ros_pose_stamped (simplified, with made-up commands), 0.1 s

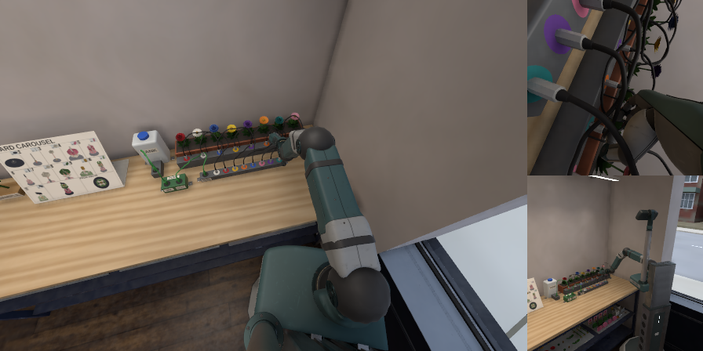R 781 219 104, 81 -32 -50, 39 92 5, 15, tips 18 27 106, 17 71 109, 6 43 74. Base. Head 10 57. Camera 9 185 893, 53 9 -84, 17 -99 0
pose: {position: {x: 0.7813, y: 0.2189, z: 0.1042}, orientation: {x: 0.184, y: 0.845, z: -0.080, w: 0.496}}
gripper: {position: 0.0148}
thumb: {thumb_x: 0.0176, thumb_y: 0.0270, thumb_z: 0.1063}
index: {index_x: 0.0167, index_y: 0.0705, index_z: 0.1085}
middle: {middle_x: 0.0063, middle_y: 0.0431, middle_z: 0.0742}
base: {forward: 0.0000, left: 0.0000, turn_left: 0.000}
head: {pan: 0.172, tilt: 0.998}

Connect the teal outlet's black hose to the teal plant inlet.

pose: {position: {x: 0.7477, y: 0.2267, z: 0.1261}, orientation: {x: 0.172, y: 0.847, z: -0.073, w: 0.497}}
gripper: {position: 0.0113}
thumb: {thumb_x: 0.0177, thumb_y: 0.0276, thumb_z: 0.1065}
index: {index_x: 0.0177, index_y: 0.0655, index_z: 0.1075}
middle: {middle_x: 0.0062, middle_y: 0.0435, middle_z: 0.0734}
base: {forward: -0.0001, left: 0.0000, turn_left: -0.001}
